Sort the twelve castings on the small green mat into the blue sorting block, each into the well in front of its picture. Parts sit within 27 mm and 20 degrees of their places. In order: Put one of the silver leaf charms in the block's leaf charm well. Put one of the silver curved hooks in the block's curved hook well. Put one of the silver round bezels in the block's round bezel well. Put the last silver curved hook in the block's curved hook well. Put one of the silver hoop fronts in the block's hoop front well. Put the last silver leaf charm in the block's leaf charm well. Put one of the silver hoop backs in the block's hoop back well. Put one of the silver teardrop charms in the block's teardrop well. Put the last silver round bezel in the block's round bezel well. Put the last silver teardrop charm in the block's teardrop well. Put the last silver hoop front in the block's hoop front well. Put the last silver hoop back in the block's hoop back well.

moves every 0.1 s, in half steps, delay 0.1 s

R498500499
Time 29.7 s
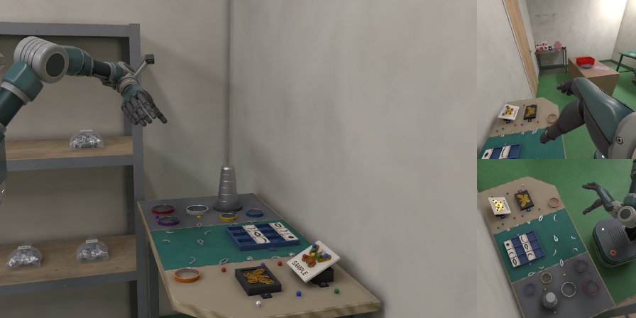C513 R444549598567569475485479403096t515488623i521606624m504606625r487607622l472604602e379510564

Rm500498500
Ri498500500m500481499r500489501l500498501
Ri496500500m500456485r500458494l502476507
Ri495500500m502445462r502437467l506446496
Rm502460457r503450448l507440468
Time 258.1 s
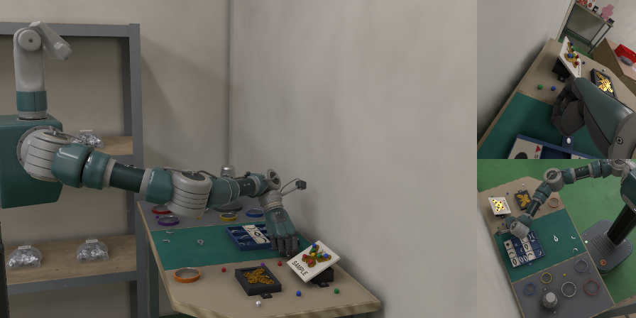C513 R539645584521598504519500402000t518539605i519553607m507544567r490541560l478541554e469587546

R498490501t500489503m500499504l500500502
R496476501499500502500t499496500m500502503r500500502l500500502
R495470505498498506500
R495472509497498510500t500500499r500500502l500500502
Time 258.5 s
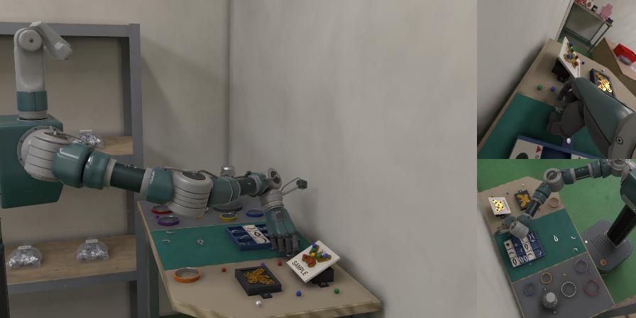C513 R539643584520598503518500402016t517524608i517569608m506543573r490541563l478540557e469586546

R496486507r500499501l501500501
R497500503r500499501
R498506499r500499501l501499501
hold
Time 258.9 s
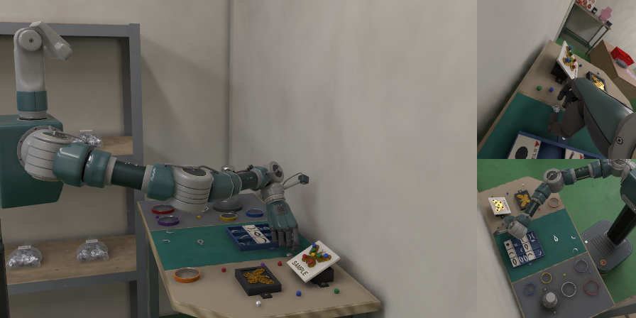C513 R538640585516599502519499402017t517524607i517569608m506544574r490541565l479540559e470585548

hold
R492492500496482507500
R488488497492464514500
R487488494492452521500e504484468
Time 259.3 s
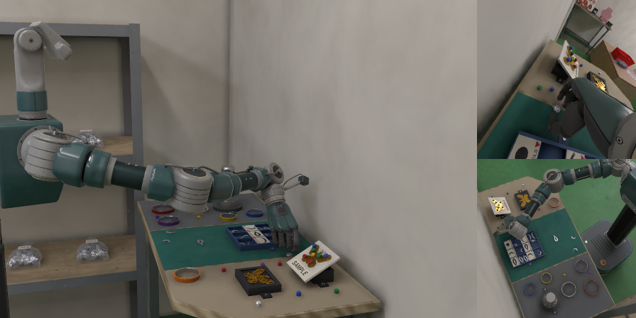C513 R538641585514599502523499403017t517524607i517569608m506544574r490540566l479539560e470585548

R486496496494452521500e502488469
R490502497496468514500e501494482
R494508500498486506500
R498506501
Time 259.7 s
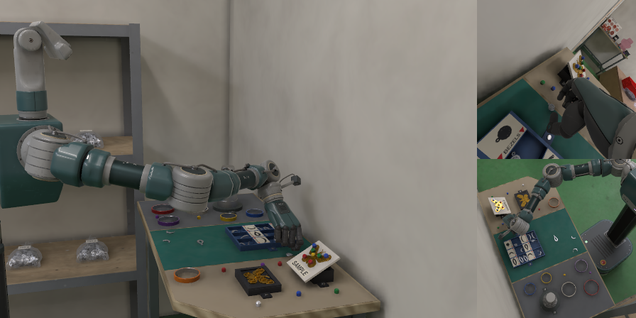C513 R536640584501600500550500413017t517524607i517569608m506544574r490540566l479539560e470583541

hold
hold
hold
hold
R499510498498502499500
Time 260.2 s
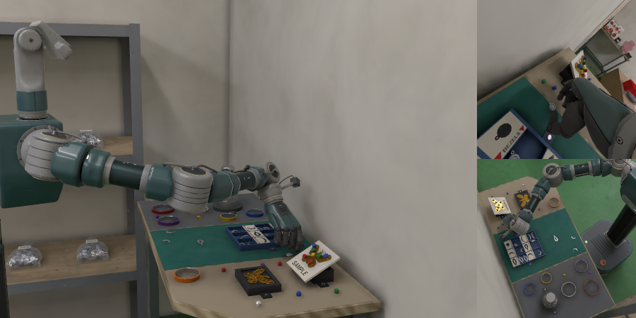C513 R536641584500600500552500415017t517524607i517569608m506544574r490540566l479539560e470583541

R500520494
R500524494
R499518498501502498500
R498510499
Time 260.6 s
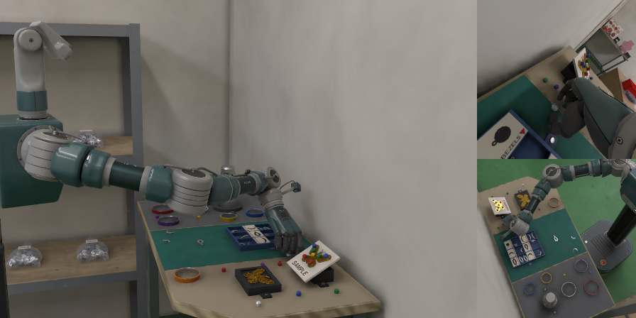C513 R536645583500600499551499414017t517524607i517569608m506544574r490540566l479539560e470584542

hold
hold
Rt500505500i500495500
hold
hold
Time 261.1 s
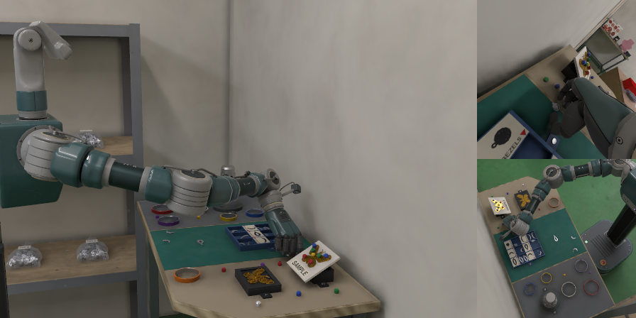C513 R536645583501600499551499414016t517525607i517568608m506544574r490540566l479539560e470585542

Ri500495500
Rt500502500
Rt500502500i500495500
Rt500503500i500495500
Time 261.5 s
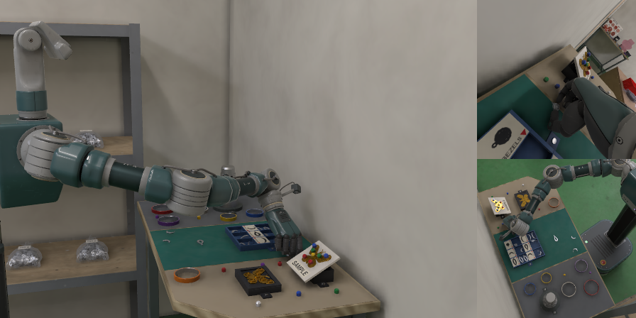C513 R536646583501600499551499414009t517529607i518562608m506544574r490540566l479539560e470585542

Rt500504500
Ri500495500
Rt500501500i500498500
Rt501501499i501498499r500500499l500501499
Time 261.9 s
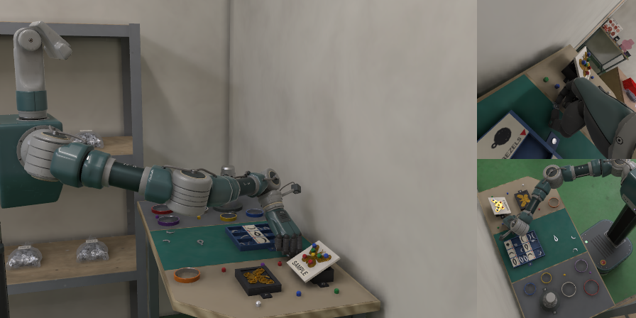C513 R536645583501600499551499414004t517532607i518559608m506544574r490540566l479539560e470585542

Rt501503498i501496498m500500497r500500497l500500497
R496496501
R498486501t500504498i500495498m500500497r500500497l501500497
R497474503503500490500m500500497r500500497l501501497
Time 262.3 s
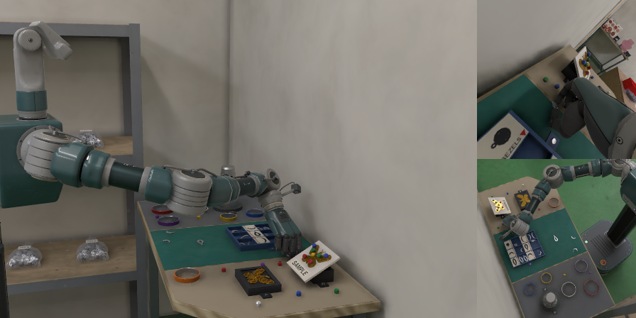C513 R536645583501600499551499414004t518533606i519558608m507544572r490540564l479539558e470585542

R495468503507500475500m500500497r500500497
R492466506510500461500m500500497r500500497l500500498
R491466510512500454500
R493474512510498461500i501495497m500500497r499501498l500501498e496498468
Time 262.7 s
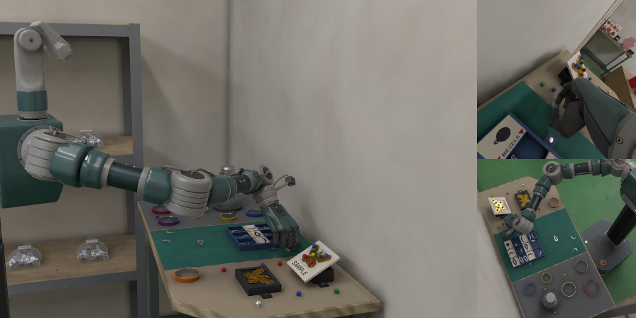C513 R536640584515599503550495414003t518533606i518559608m507544568r491540560l479540554e469584536

R494488509506498479500
R497494503
Rm500501499r500501499l500501499
hold
